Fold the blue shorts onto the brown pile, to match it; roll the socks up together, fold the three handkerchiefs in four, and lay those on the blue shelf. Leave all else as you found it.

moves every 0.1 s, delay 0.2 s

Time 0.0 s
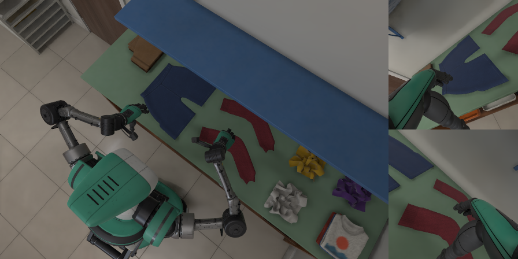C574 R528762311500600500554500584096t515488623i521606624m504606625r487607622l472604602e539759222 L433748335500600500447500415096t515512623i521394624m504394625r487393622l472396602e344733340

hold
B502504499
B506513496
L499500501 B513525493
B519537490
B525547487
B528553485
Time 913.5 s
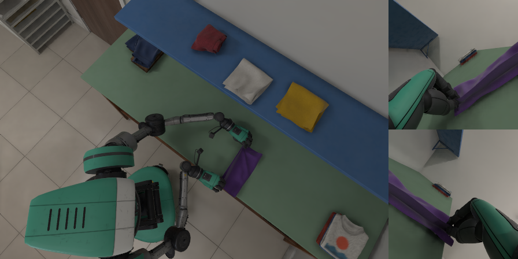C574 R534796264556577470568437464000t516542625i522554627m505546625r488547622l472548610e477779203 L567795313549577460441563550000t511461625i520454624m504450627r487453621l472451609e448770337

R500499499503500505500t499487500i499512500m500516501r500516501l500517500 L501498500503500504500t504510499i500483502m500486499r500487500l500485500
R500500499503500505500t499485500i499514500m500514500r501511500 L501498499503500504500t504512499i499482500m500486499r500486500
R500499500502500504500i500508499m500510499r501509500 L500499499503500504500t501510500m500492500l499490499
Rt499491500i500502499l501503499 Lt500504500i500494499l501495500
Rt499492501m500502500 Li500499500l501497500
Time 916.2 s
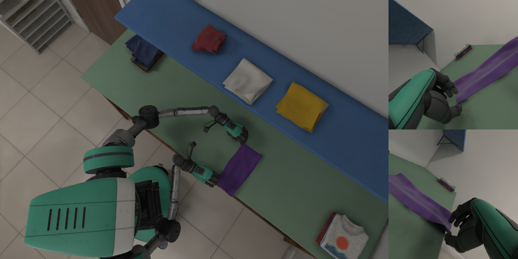C574 R523792272548584475574446460022t515529624i521566625m504565625r488566622l473568609e465784212 L558793320542584465436554554023t515472624i521434625m504434625r487434622l473432609e441766346

R497492502e496500504 L499491501
R498494501e497500503 L499493501
R499496500
hold
R500499500 L500499500
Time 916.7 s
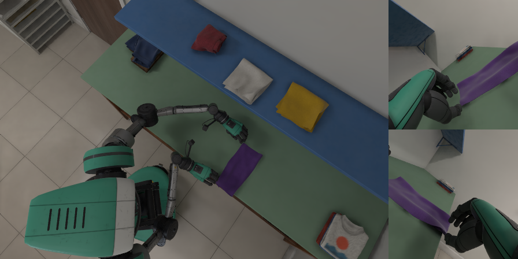C574 R521788274548584475574446460022t515529624i521566625m504565625r488566622l473568609e462784215 L556788321542584465436554554023t515472624i521434625m504434625r487434622l473432609e439764348

hold
Rt500496500i500503500m500503500r500503500l500503500 Lt500503500i500497500m500497500r500496500l500497500
R497497498500498500500t500491500i500508500m500509500r500509500l500509500 L497496497t500509500i500491500m500491500r500491500l500491500
R494494496500497499500t500486500i500513500m500514500r500514500l500513500 L494491494499499500500t500514500i500486500m500486500r501489500l500486500
R491490492499496498500t500488500i500511500l500509500e497507490 L490486490499498499500r501489500
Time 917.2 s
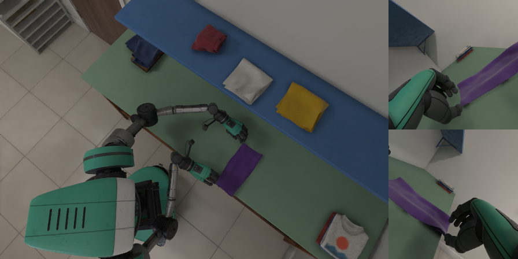C574 R521788274548584475574446460026t515527624i521568625m504567625r488568622l473570609e462784215 L556788321542584465436554554026t515474624i521433625m504433625r487432622l473430609e439764348

R490487490499495497500t500493500l500506500e497508487 L487483487499497498500
R489487489499494497500m500502500l500503500 L485482485499497498500
R490489489498493497500 L485483484498498499500
R491491489498493497500 L486486484498498499500
R492493490499494497500 L486489484499497498500
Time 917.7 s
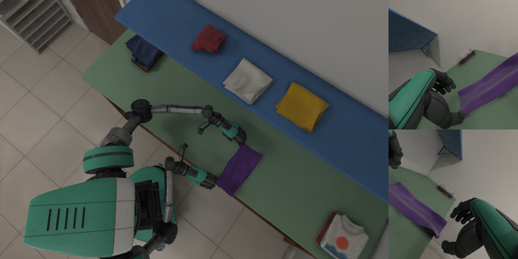C574 R516782269555581479575441470052t515513624i521580625m504580625r488581622l472583609e462788208 L550779314545582465435557550052t515486624i521420625m504420625r488419622l473418609e431761353

R492496490499493497500e507504481 L486492483499497498500
R493498489499492497500e509503477 L485495482498497498500
R495499488499491497500e501507475 L485496481498496497500
R497498488500491497500e492510475 L485496481498496497500
R498499487500490497500e493509473 L485496480498496497500
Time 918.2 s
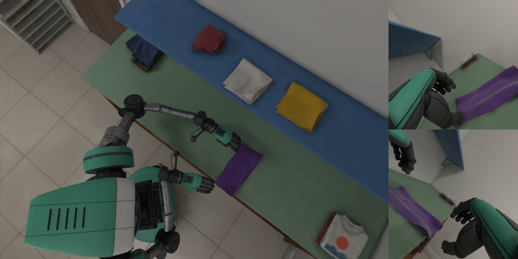C574 R512779264562577486575437481052t515513624i521580625m504580625r488581622l472583609e464791197 L543776306550580466434560544052t515487624i521420625m504420625r488419622l473418609e423757357

R499499486500490497500 L485497480498496497500
R502500484499490497500 L484498479498496497500
R504500484500490496500 L483498477497496497500
R505500484500490496500 L483498476497496496500
R505500484500491497500 L483498478498496496500
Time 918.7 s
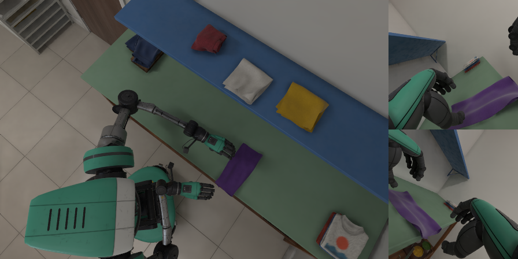C574 R513779258567574495574433494052t515513624i521580625m504580625r488581622l472583609e462793184 L536774297556576468434565538052t515487624i521420625m504420625r488419622l473418609e418752360

R506500484500491497500 L485498481499496497500
R506500486500492497500 L487499484499496498500
R505500490500494498500 L491500487499497498500
R503500493500496499500 L493500491499498498500
hold
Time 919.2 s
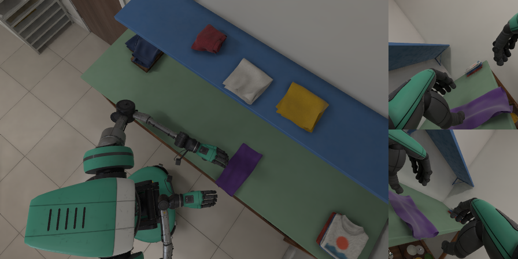C574 R515779251571570506570429505052t515513624i521580625m504580625r488581622l472583609e463791166 L528774287563572470435570531052t515487624i521420625m504420625r488419622l473418609e411767354

hold
hold
hold
R502500497500498499500 L498501494500499499500e499507494
R504500494500495497500 L496502489500497498500e496519485
R506500490501491496500 L493503483499494496500e491533472
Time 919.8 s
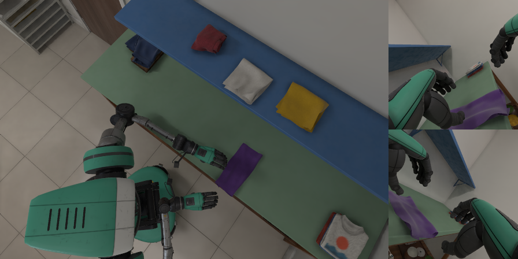C574 R516779249571570509569428508052t515513624i521580625m504580625r488581622l472583609e463790161 L527774285564570470436571529052t515487624i521420625m504420625r488419622l473418609e409772350

R506500488502489496500 L492504479499493495500e487541461
R507499487502488496500 L491504477498492495500e485541453
R507499487502487495500 L491504477498492495500e484536449
R508500487501487495500 L491505477499492495500
R507500487501488495500 L492505477499492495500
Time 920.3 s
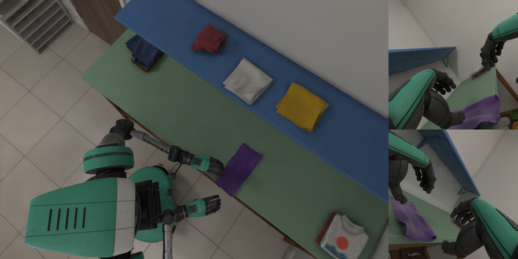C574 R519779245573565522562424517052t515513624i521580625m504580625r488581622l472583609e462784147 L523776276572565476438576521052t515487624i521420625m504420625r488419622l473418609e404787336

R506500488501489496500 L492505479499493495500
R506500489502490497500 L493504482499494496500
R505500492501492497500 L495502487499495497500
R503501495501495498500 L497501491499497498500
L498501495
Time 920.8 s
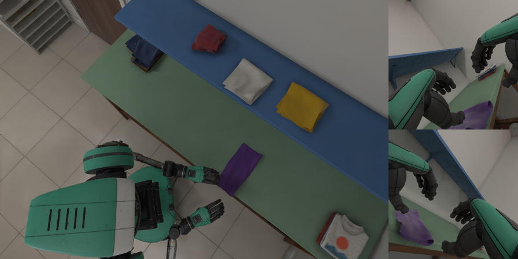C574 R523778239572558538551419528052t515513624i521580625m504580625r488581622l472583609e459770129 L519778265580558484443581511052t515487624i521420625m504420625r488419622l473418609e393799306

R501500499500499500500
L500500500500500500500
R500499500 L500500500
hold
hold
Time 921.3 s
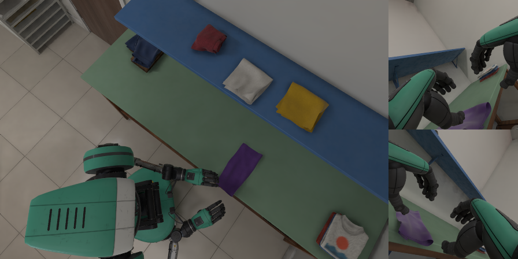C574 R523779238571558540550418529052t515513624i521580625m504580625r488581622l472583609e458768128 L519778264580558485443582511052t515487624i521420625m504420625r488419622l473418609e392799303

R500499500
L499501499
R500499500
R500499501 L500500500
Re503498500
hold
B500498502
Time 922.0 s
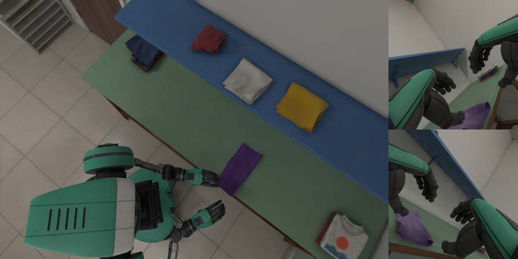C574 R523778239571557540550418529052t515513624i521580625m504580625r488581622l472583609e459768128 L519779264580558485443582511052t515487624i521420625m504420625r488419622l473418609e391799302

B500493507
B500485516
B500477525
B501469533
B501462540
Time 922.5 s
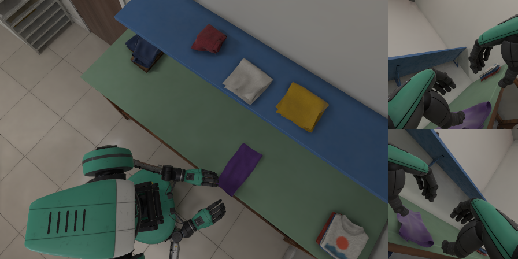C574 R524778239570558542549418530052t515513624i521580625m504580625r488581622l472583609e462768126 L518779264581558487443582509052t515487624i521420625m504420625r488419622l473418609e390799299

B502455548
B502449554
B503444559
B503440563
B504438567
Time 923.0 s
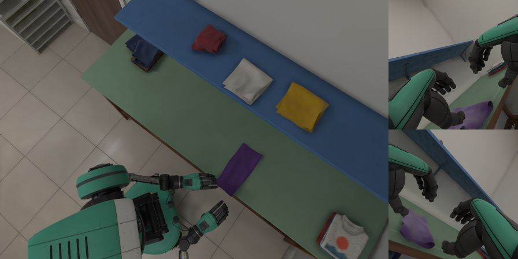C574 R526778237562558553543418538052t515513624i521580625m504580625r488581622l472583609e482768117 L517779261582558501442582499052t515487624i521420625m504420625r488419622l473418609e385799277

B504436569
B504435569
B503435569
B503437567
R500500500 L500500500 B503440564
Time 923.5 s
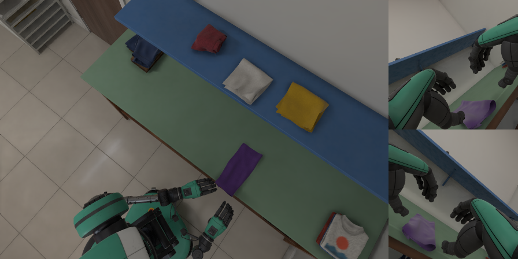C574 R531778236548558566533418547052t515513624i521580625m504580625r488581622l472583609e516768109 L516779257579558520444582486052t515487624i521420625m504420625r488419622l473418609e384799242

B503444560
B503448555
B502453549
B501460542
B500468535
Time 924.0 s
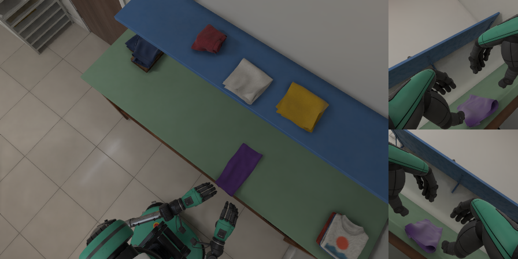C574 R535778235532557575522418553052t515513624i521580625m504580625r488581622l472583609e548768109 L516779253573558537449582474052t515487624i521420625m504420625r488419622l473418609e390799209

B500475527
B500483518
B501491509
hold
hold
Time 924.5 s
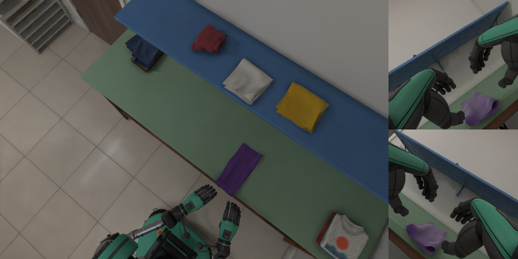C574 R537778236524557578517418555052t515513624i521580625m504580625r488581622l472583609e565768111 L517779251569558544451582469052t515487624i521420625m504420625r488419622l473418609e397799193

hold
hold
hold
hold
hold
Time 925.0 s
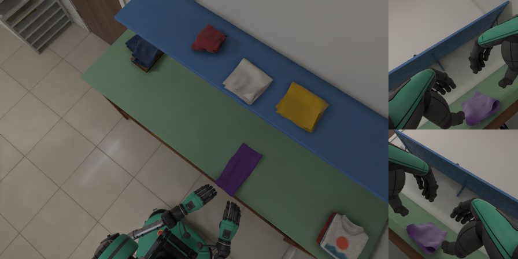C574 R537778236524557578517418555052t515513624i521580625m504580625r488581622l472583609e566768111 L516779251569558544452582469052t515487624i521420625m504420625r488419622l473418609e397799192

R499504501502500499500 L499504501501500498500
R498510501505500499500 L497509502503500496500
R497517501508501498500 L496516503505500493500
R496521502510501497500 L495520503506501491500
R495524502511501497500 L496523503506501490500
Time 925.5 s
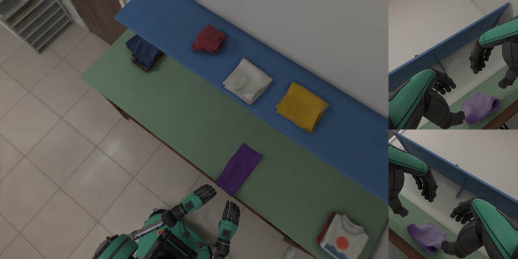C574 R537781236525554581516416551052t515513624i521580625m504580625r488581622l472583609e565769111 L516781252571554546455584471052t515487624i521420625m504420625r488419622l473418609e396799190

R496524502512500497500 L497524504506501490500
R497524502512500497500 L498524504507500490500
R498524502511500497500 L499524503507500490500
R498524503511500497500 L500524503506500490500
R499523504511500496500 L501523504506500490500
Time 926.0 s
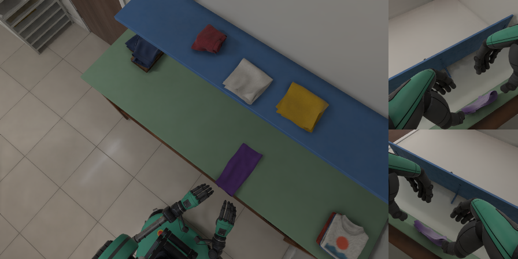C574 R535792238529535589511406533052t515513624i521580625m504580625r488581622l472583609e558778113 L514792254579535550470594482052t515487624i521420625m504420625r488419622l473418609e398798180

R500521504510500497500 L501521503505500491500
R501519504508500497500 L502518503505500492500e510504510
R501514503506500498500 L502514502504500494500e505504513
R501509503504500499500 L501509503503500496500e503503511
R501505501 L500505502
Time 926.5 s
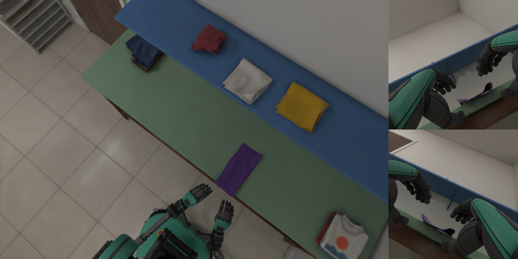C574 R535803240530517594505401516052t515513624i521580625m504580625r488581622l472583609e552785119 L515802256584516552486599491052t515487624i521420625m504420625r488419622l473418609e406799179

R500501500501500500500
hold
R500500500
hold
hold
R501500500
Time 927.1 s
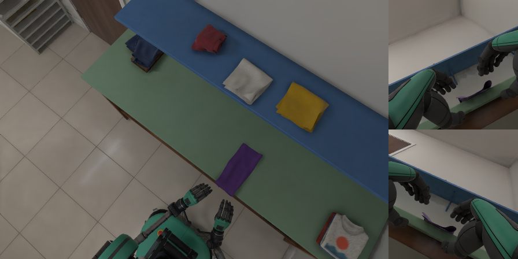C574 R536804240530514594505401513052t515513624i521580625m504580625r488581622l472583609e551786122 L515804256584514553488599493052t515487624i521420625m504420625r488419622l473418609e407800182

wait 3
R501500501
R502499503
R503499504
R504499504
R504499504
R504499505
